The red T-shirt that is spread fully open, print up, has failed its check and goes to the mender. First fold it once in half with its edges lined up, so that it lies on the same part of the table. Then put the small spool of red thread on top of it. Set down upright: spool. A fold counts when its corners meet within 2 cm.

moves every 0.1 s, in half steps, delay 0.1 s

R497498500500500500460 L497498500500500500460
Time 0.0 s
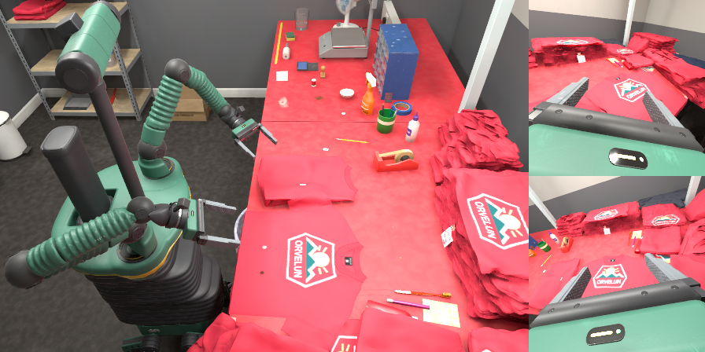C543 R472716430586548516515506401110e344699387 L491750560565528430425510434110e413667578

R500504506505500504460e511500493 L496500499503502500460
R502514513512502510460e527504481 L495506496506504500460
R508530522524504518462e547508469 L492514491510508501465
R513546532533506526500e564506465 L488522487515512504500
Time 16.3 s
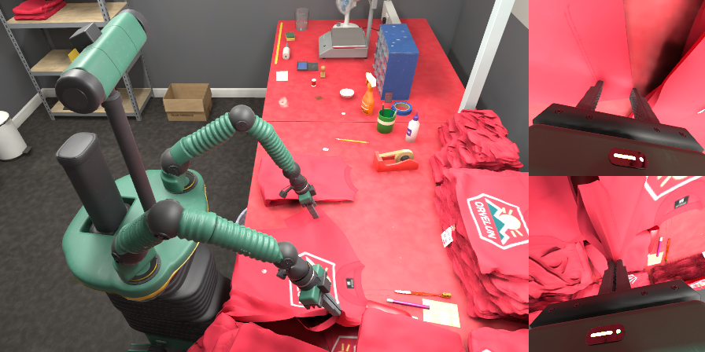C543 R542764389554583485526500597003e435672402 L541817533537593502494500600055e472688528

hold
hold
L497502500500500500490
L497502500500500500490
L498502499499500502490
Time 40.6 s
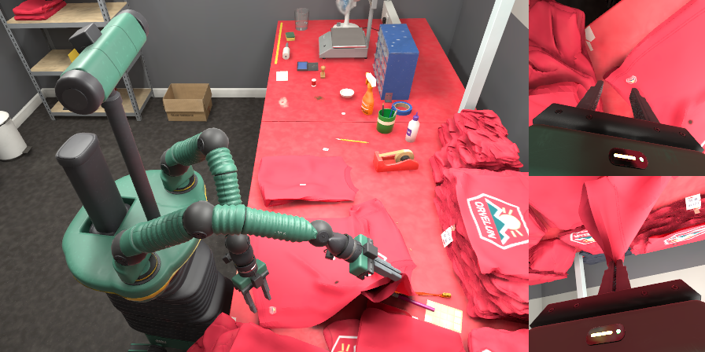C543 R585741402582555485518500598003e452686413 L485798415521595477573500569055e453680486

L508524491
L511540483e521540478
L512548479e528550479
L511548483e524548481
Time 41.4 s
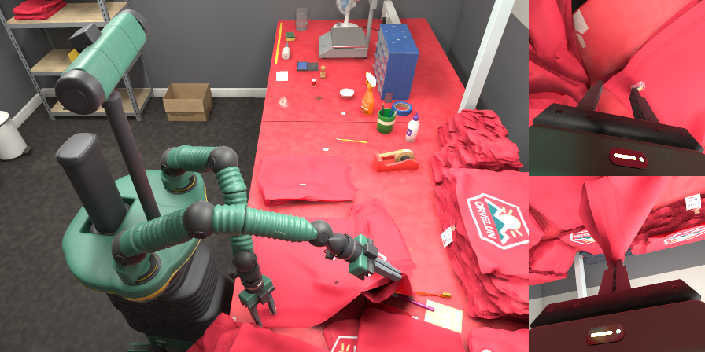C543 R585741402582555485518500598003e452685413 L489813409521595478573500569055e460694480

L503520500e510522495
Le507514498
hold
L497500503
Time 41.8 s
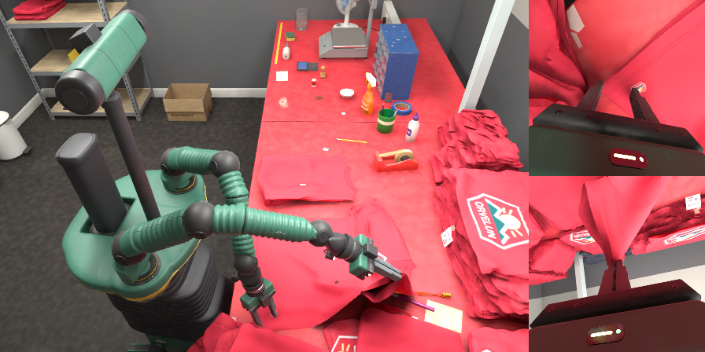C543 R585741402582555485518500598003e452686413 L490817409521595478573500569055e461697479

hold
hold
L499498502500500500490
L499498502500500500490
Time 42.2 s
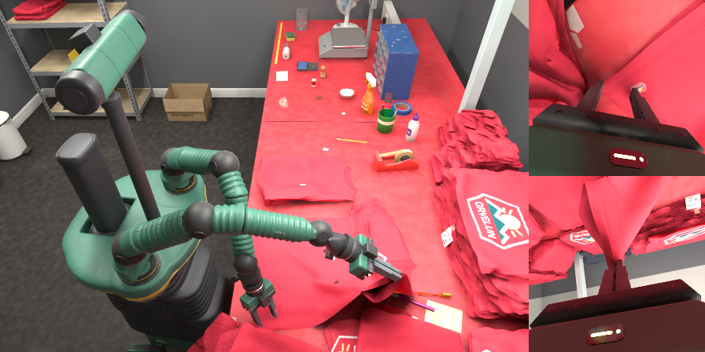C543 R585741402582555485518500598003e452686413 L490817409521595477573500569054e461697478

L499500502500500500490
L497500503500500500490
L497498503500500500490
L497498500499500502490
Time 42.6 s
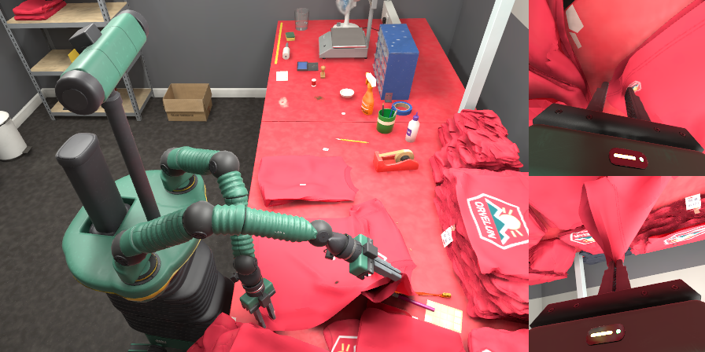C543 R585741402582555485518500598003e452686413 L490817409522595478573500569029e461697478

L497498500499500502490
L499498502500500500490
L497498503500500500491
L499500502500500500492
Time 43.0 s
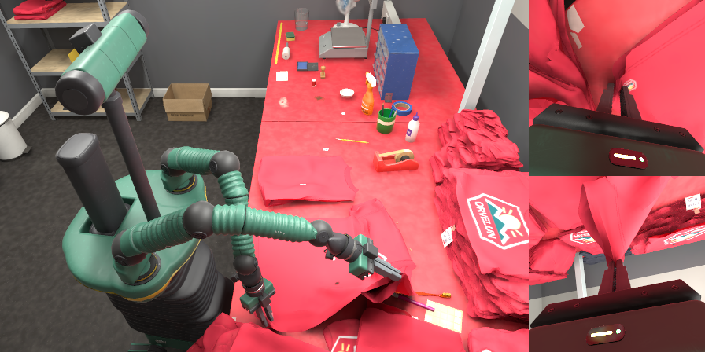C543 R585741402582555485518500598003e452686413 L490817409521595478573500569009e461697478

hold
L499498502500500500495
hold
hold
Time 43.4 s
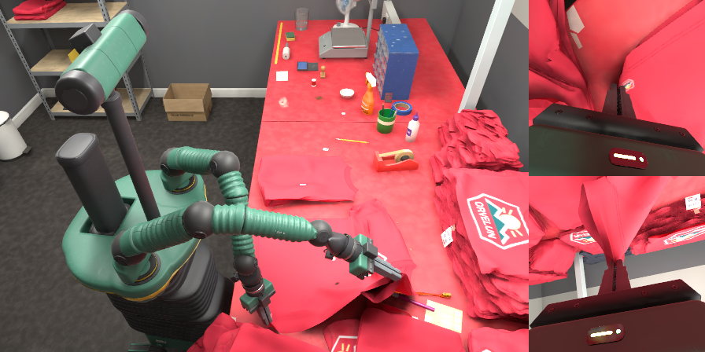C543 R585741402582555485518500598003e452686413 L490817409521595478573500569004e461697478

hold
hold
R497496503
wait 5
R498498512 L497484513497504497500
R498498521500496500500 L495466527495508496500
R499498536498494499500 L494444545494512495500
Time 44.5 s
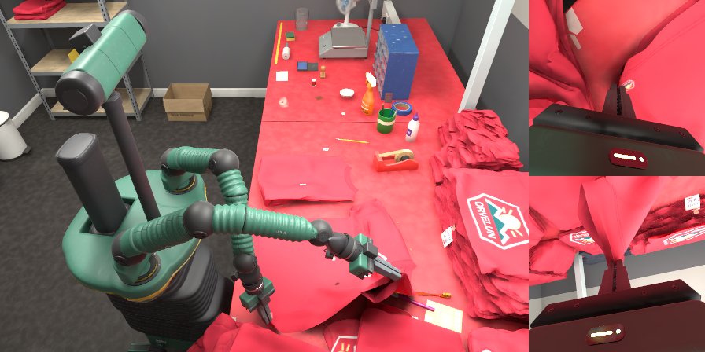C543 R585741403582555485518500598003e452686413 L490815410522595476574500567004e460696479

R499498544500492497500 L492428556492514494500
R499498551501492498500 L491422563490518494500
R500496552500492500500 L492420569488520492500
R503496552498492499500 L491422573488522492500
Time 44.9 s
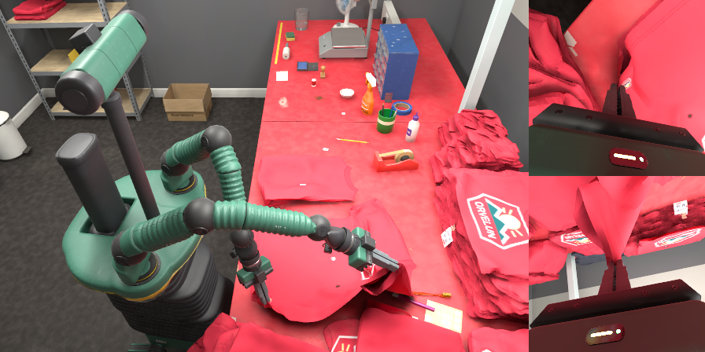C543 R586741412583554489513500599003e452685416 L488801422523592467581500559004e455680489

R503496552500492497500 L491426573488524492500
R503494549501494496500 L490434570488524492500
R503492549500494497500 L491440566487522494500
R501492548500494497500 L490446565488522495500
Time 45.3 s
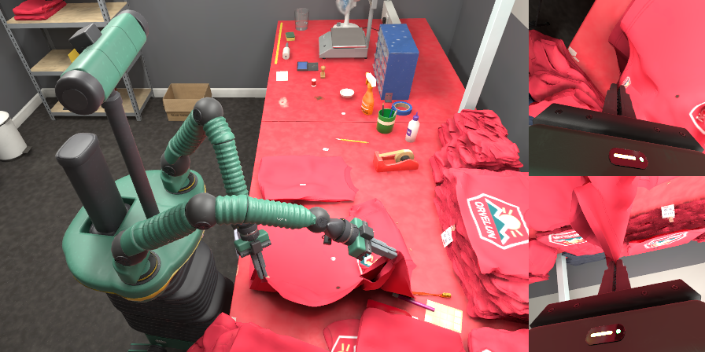C543 R587741422585553493508500600003e453685420 L487786437522587456589499545004e449667508

R503492549500494497500 L491450563487522497500e521510649
R505492554500494497500 L492450562485524496500e519528660
R503490558500494497500 L490446565484526497500e515554680
R504490566500492497500 L489440569483530496500e507588700
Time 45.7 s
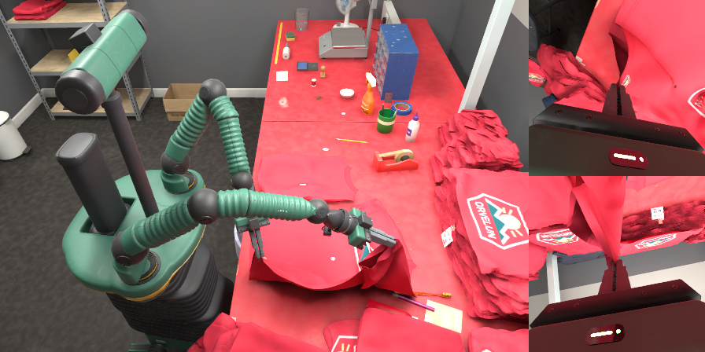C543 R588740433586551497504500600003e454685424 L485776450517582446595500530004e450666536

R505488572500490497500 L488440576481532497500e495624705
R506490576500488497500 L489448585481532497500
R508492577501490498500 L488478589480532499500
R507494572501492498500 L488510589483530499500
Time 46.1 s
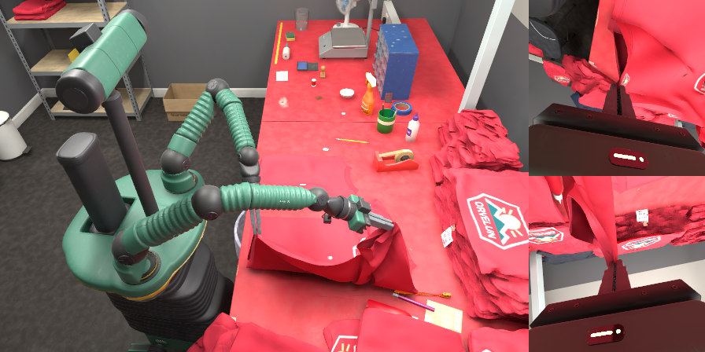C543 R590739448586550503497500600003e455688429 L483766467506574434600500509004e447687575

R507496563500492500500 L488536582487524500500
R506496552500494500500 L489550572492520501500
R503496539501496498500 L490546555494516500500
R501496527501496498500 L492532540497512500500
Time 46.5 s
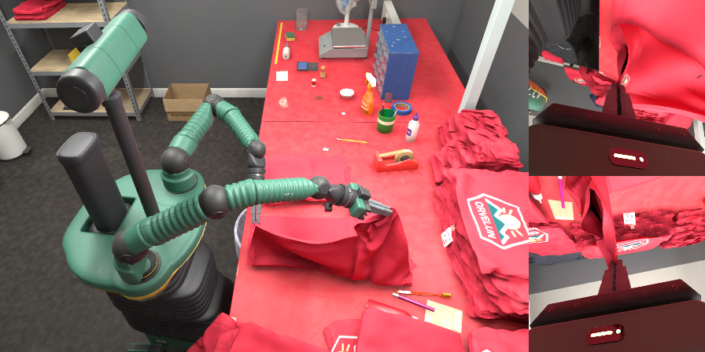C543 R592738461586550507492500600003e458693434 L480774483495568426600500492004e438715594

R498496514 L495516522
hold
hold
L498498499
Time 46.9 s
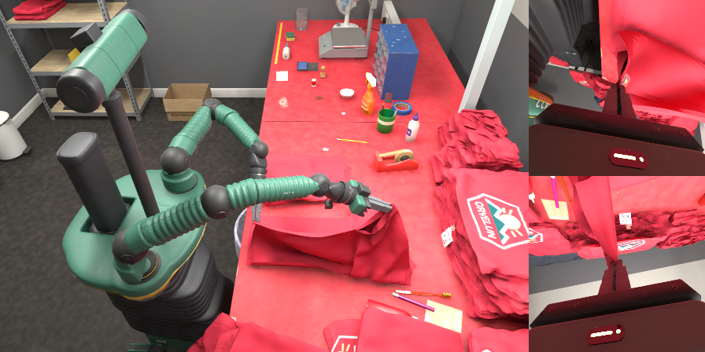C543 R592738464586550508491500600003e459695436 L480778488492567426599500489004e435721596

hold
hold
hold
R496496499
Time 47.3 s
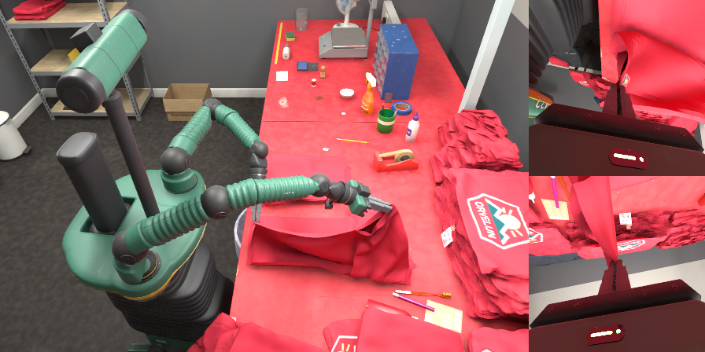C543 R592738464586550508491500600003e459695435 L480778488492567426599500489004e435721596

L497496497500502500500
hold
hold
hold
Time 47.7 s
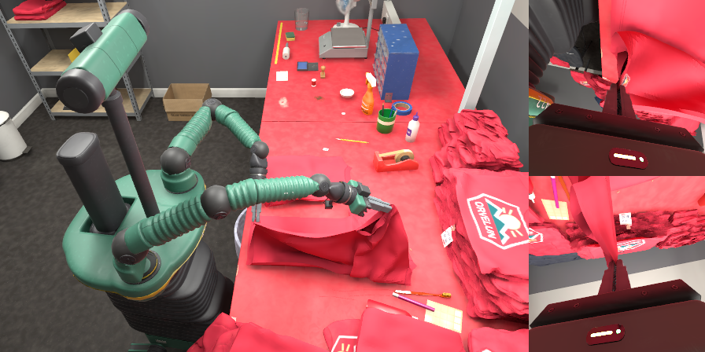C543 R592738464586550508491500600003e459695436 L480778488491567426599500488004e435721596

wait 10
R497496495
R496496492 L498496496 B500500501
R495496488 L498496493 B500501503
R494496485500502500500 L498498490500502500500 B500501504
R494496482e501498490 L496498489 B500502505
